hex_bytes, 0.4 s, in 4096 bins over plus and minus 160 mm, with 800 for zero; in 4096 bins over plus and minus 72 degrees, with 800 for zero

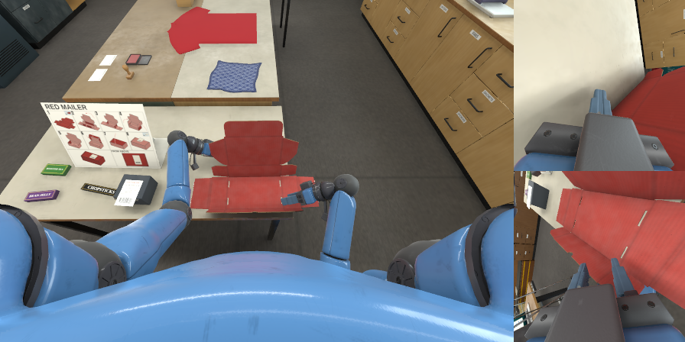R 123 690 268, -72 69 7, 61 57 55, 44. L -156 733 500, 71 70 12, 66 -59 -46, 0. Base. Head 0 60. Camera 1583, 0 87 50, 100 0 0

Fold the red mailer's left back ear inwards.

7A15F791664278F49288E77F6F37C278587558AFF5800800800800800
